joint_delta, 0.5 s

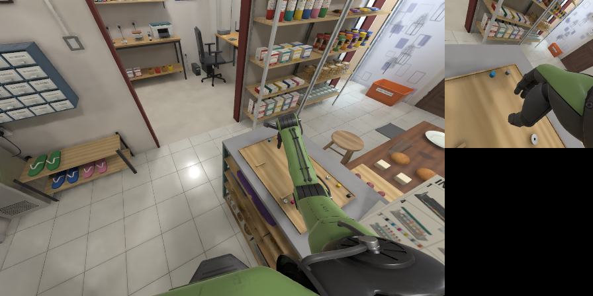R joints 31 27 81 -87 34, 587 -432 114, -9 -4 -100, 70 -71 -4, 41, tips 15 19 125, 24 75 125, 6 75 125, -10 40 66. Torso joints 790. Base. Camera 127 -17 683, 65 -14 -75, -21 -98 0

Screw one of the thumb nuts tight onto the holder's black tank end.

R506565314640668501t500500500m500500500r500500500 B500500500
